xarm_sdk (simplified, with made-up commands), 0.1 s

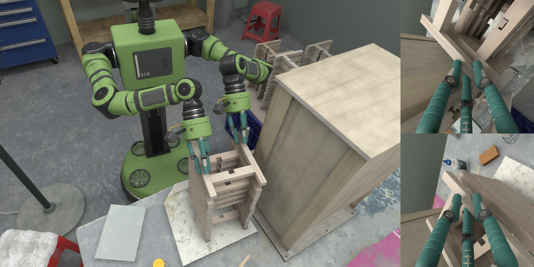R 672 25 346, 73 -2 -68, -37 -86 -36, 21. L 603 177 347, 65 -2 -76, -41 -85 -33, 21. Camera 1057 -150 976, -61 25 -75, 33 94 4
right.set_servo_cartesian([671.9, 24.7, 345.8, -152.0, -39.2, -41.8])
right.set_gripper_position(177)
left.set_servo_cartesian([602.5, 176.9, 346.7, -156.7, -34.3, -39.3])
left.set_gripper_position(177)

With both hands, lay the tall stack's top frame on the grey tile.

right.set_servo_cartesian([672.1, 24.2, 348.7, -151.9, -39.3, -41.8])
right.set_gripper_position(1)
left.set_servo_cartesian([602.5, 176.9, 349.7, -156.5, -34.3, -39.3])
left.set_gripper_position(4)
